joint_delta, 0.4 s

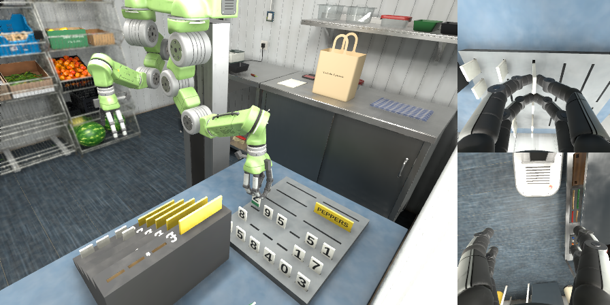R joints -32 -58 96 80 105 165 47, 314 -48 162, 0 0 -100, 0 100 0, 126, tips 18 -74 147, 18 74 147, -18 74 147, -18 -74 147. L joints 93 -34 70 80 49 -134 -38, 58 566 97, -2 18 -98, -99 -10 0, 0, tips 18 9 146, 18 -7 145, -18 -5 146, -18 5 146. Torso joints 763. Base. Camera 594 1031 678, -55 -65 -52, -78 63 4

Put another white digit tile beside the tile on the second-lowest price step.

R500500500501500500500500 L494493523503512474496499t500485492i500523487m500526485r500474485 B500500500
